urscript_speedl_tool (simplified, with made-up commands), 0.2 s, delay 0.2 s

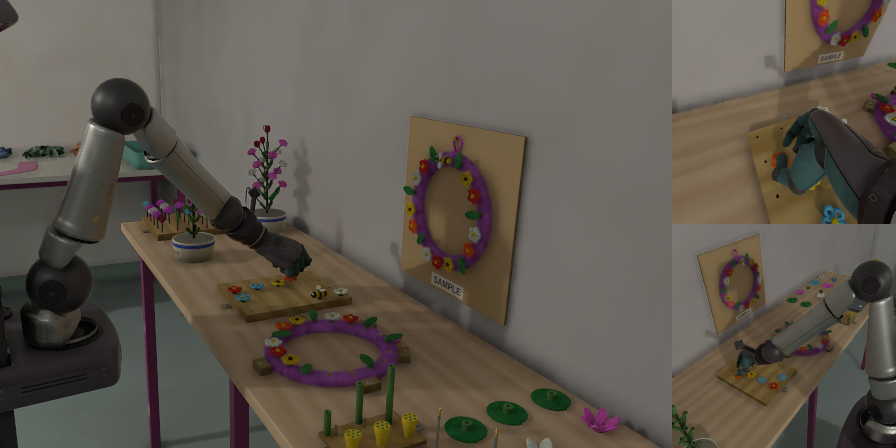R -87 510 1435, 14 82 56, 97 0 -23, 5, tips 18 31 106, 18 59 108, 6 43 70, -10 41 63, -21 39 56. Base. Camera 557, 1 26 96, 100 -3 0

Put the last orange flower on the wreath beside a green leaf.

speedl(in_tool([0.000, 0.000, 0.000, 0.00, 0.00, 0.00]), a=5)
rq_move(255)
set_thumb([0.001, 0.005, 0.000])
set_index([0.001, -0.012, 0.001])
set_middle([0.000, 0.000, 0.000])
set_ring([0.000, 0.000, 0.000])
set_little([0.000, 0.000, 0.000])
set_base([0.000, 0.000, 0.00])
